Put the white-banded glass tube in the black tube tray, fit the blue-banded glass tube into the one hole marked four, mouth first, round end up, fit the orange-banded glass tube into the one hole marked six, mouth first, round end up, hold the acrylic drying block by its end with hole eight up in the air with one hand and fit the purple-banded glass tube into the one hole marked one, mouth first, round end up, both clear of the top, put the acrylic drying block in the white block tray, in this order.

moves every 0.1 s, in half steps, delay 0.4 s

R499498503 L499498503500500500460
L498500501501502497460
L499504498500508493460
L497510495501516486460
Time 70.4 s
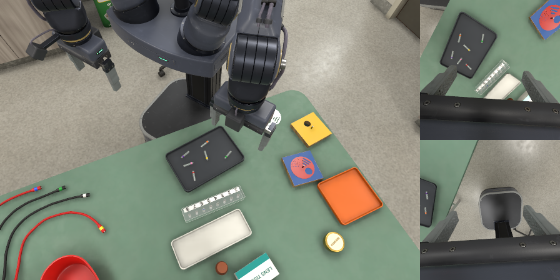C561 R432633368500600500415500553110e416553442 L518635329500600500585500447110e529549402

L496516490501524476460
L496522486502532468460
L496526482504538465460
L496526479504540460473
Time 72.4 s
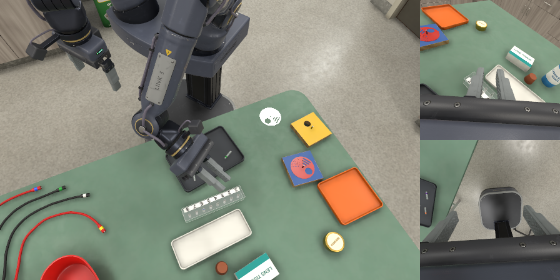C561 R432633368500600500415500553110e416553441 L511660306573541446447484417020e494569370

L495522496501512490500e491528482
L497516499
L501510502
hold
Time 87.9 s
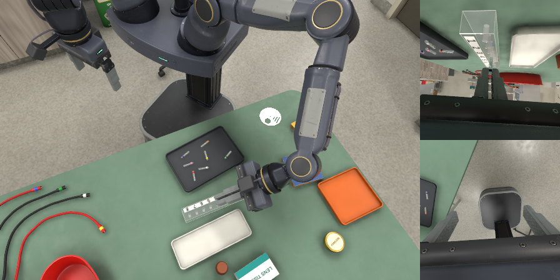C561 R432633368500600500415500553110e416553442 L507672301420557482522500403005e567598378

L499508503
L499508503
L499506503
L499504503
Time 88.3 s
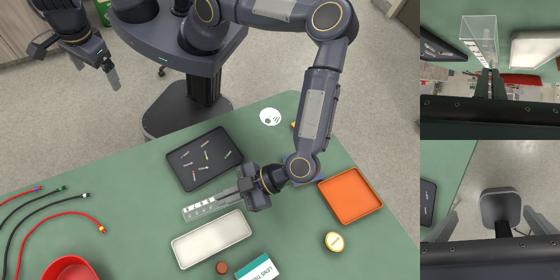C561 R432633368500600500415500553110e416553442 L507674301420557482522500403005e567600378

L499502503
hold
hold
hold
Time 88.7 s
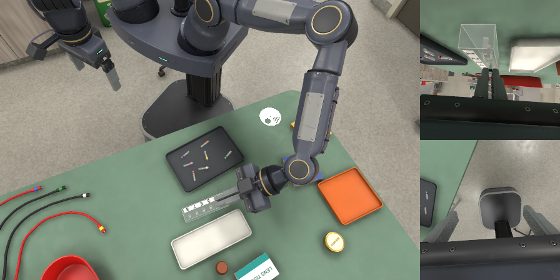C561 R432633368500600500415500553110e416553442 L507676301420557482522500403005e567601377

L499498503500500500512
hold
hold
hold
hold
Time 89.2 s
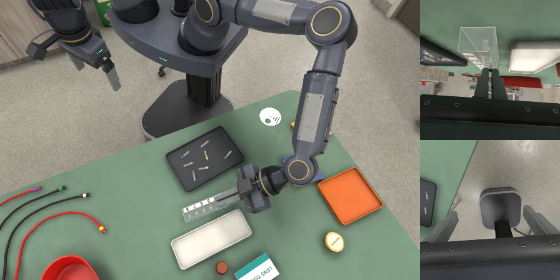C561 R432633368500600500415500553110e416553442 L507676301420557482522500403005e567601377

hold
R491500501 L499490503
R479500496 L499484506502500499500
R459498490 L497478514502498496500
R443498484 L495476526505494490496
R435498482 L493480549511486479500
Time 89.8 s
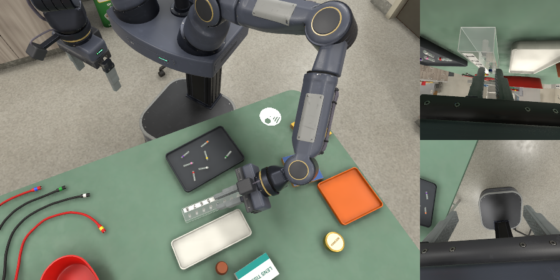C561 R432633368500600500415500553110e416553441 L507676301420557482522500403017e567601377

R438500484 L487490571514480470500
R454498491 L486498591519474462500
R472498493 L485504605522472456500
R487498498 L486506610524472455500
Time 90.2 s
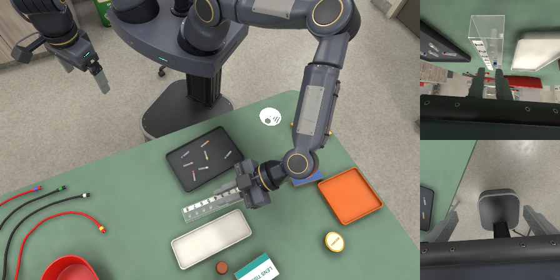C561 R422633364500600500415500553110e412554439 L506672305424563481526502403016e565590381

L489504608523472458500
L490504598521472461500
L490506591519476462500
L490510572514482470500
